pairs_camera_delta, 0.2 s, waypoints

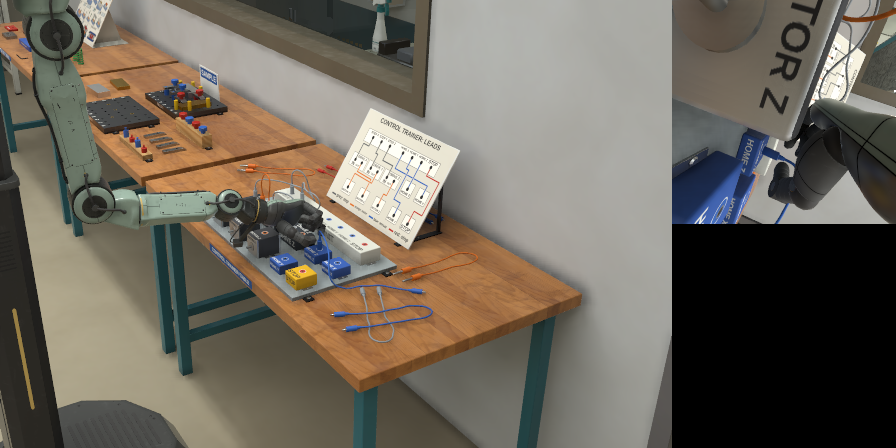R -41 37 2203, 83 52 -19, 43 -40 81, 14, tips 22 33 129, 23 80 131, 8 52 90, -13 48 80. Base. Camera 1078, 1 -90 -44

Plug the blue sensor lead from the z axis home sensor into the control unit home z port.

position x=-29 y=-67 z=-22 rotation rx=+0.3 ry=+0.1 rz=+0.0 grip=-1 thumb thumb_x=+0 thumb_y=+0 thumb_z=+0 index index_x=+0 index_y=+0 index_z=+0 middle middle_x=+0 middle_y=+0 middle_z=-1 ring ring_x=+0 ring_y=+0 ring_z=-1 | base forward=+0 left=+0 turn_left=+0.0
